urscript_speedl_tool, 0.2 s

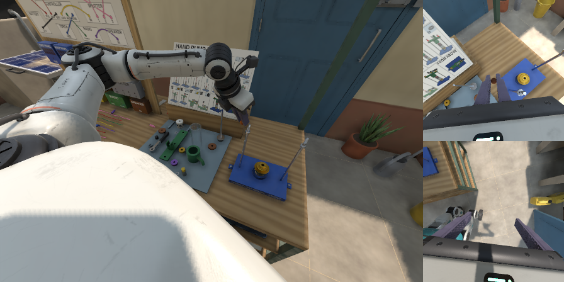R 459 192 -159, 0 100 0, 71 0 -70, 128. L 119 342 447, 40 87 30, 59 1 -81, 16. Base. Head 45 46. Camera 559, 0 71 70, 100 0 0

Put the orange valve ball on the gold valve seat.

speedl(in_tool([0.000, 0.000, 0.000, 0.00, 0.00, 0.00]), a=5) # right
rq_move(0) # right
speedl(in_tool([0.098, 0.193, 0.056, 0.31, 0.00, -0.55]), a=5) # left
rq_move(255) # left
set_base([0.000, 0.000, 0.00])
set_head([0.00, 0.00])
